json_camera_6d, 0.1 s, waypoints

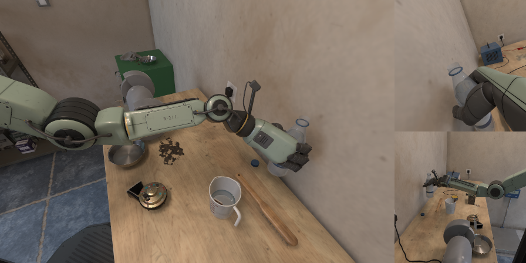R 292 36 514, 80 13 59, 38 64 -67, 18, tips 19 34 147, 27 70 148, 5 72 149, -16 87 145. Camera 1513, 0 -72 -69
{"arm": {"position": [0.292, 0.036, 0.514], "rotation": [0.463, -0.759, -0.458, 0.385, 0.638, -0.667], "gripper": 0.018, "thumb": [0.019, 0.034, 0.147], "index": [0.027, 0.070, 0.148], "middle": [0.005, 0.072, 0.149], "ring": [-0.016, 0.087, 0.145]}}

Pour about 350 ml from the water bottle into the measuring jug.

{"arm": {"position": [0.253, 0.035, 0.524], "rotation": [0.460, -0.761, -0.457, 0.385, 0.635, -0.670], "gripper": 0.003, "thumb": [0.021, 0.050, 0.143], "index": [0.026, 0.062, 0.145], "middle": [0.006, 0.066, 0.146], "ring": [-0.016, 0.084, 0.144]}}
